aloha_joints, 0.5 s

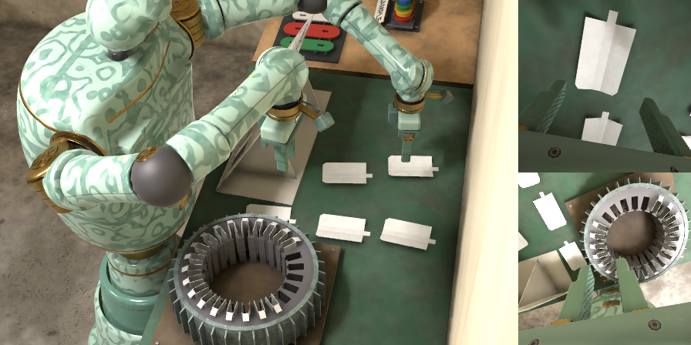R joints 129 18 -98 98 -94 109 -138, 411 -37 367, 0 0 -100, 0 -100 0, 26. L joints 96 47 -113 73 120 -80 64, 550 363 75, -1 0 -100, 28 -96 0, 82. Torso joints 342. Base. Camera 824 -1024 1448, -30 63 -72, 93 37 -6
[1.680, 0.814, -1.975, 1.271, 2.097, -1.397, 1.116, 0.75, 2.255, 0.320, -1.705, 1.705, -1.638, 1.894, -2.406, 0.24, 0.342, 0.000, 0.000, 0.000]

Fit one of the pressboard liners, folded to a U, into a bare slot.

[1.639, 0.795, -1.967, 1.227, 2.071, -1.356, 1.085, 0.75, 2.255, 0.320, -1.704, 1.704, -1.637, 1.895, -2.406, 0.24, 0.342, 0.000, 0.000, 0.000]
